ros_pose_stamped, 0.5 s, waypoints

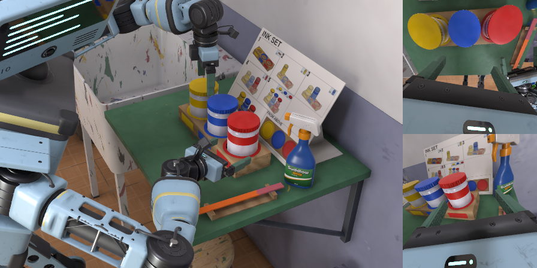R 573 -14 975, 83 54 -15, 54 -84 -1, 110. L 548 170 1094, 0 1 -100, 0 -100 -1, 105. Base. Camera 247 -1121 1854, 18 79 -58, 98 -22 0
right_pose: {position: {x: 0.5730, y: -0.0138, z: 0.9746}, orientation: {x: -0.729, y: -0.210, z: -0.623, w: 0.189}}
right_gripper: {position: 0.1100}
left_pose: {position: {x: 0.5482, y: 0.1704, z: 1.0945}, orientation: {x: -1.000, y: 0.000, z: 0.000, w: 0.004}}
left_gripper: {position: 0.1052}
base: {forward: 0.0000, left: 0.0000, turn_left: 0.000}

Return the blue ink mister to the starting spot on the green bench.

right_pose: {position: {x: 0.6674, y: -0.0788, z: 0.9652}, orientation: {x: -0.737, y: -0.303, z: -0.556, w: 0.236}}
left_pose: {position: {x: 0.4739, y: 0.2330, z: 1.1102}, orientation: {x: -1.000, y: 0.000, z: 0.004, w: 0.003}}
base: {forward: -0.0001, left: 0.0002, turn_left: 0.000}
